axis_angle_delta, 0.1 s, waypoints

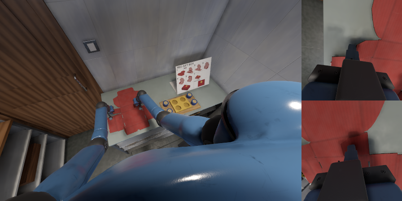R 623 -73 24, 23 25 -94, 0 -97 -25, 0. L 619 175 27, 23 -6 -97, 1 -100 6, 0. Base. Camera 93 -25 898, 51 -19 -84, -35 -94 0

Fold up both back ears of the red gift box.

right position: -0.3 0.2 -1.1; rotation: 0.14 0.99 0.03 0.4
left position: 0.1 -3.6 3.1; rotation: -1.00 0.00 -0.03 11.0; gripper: 0.0
base: 0.0 0.0 0.0
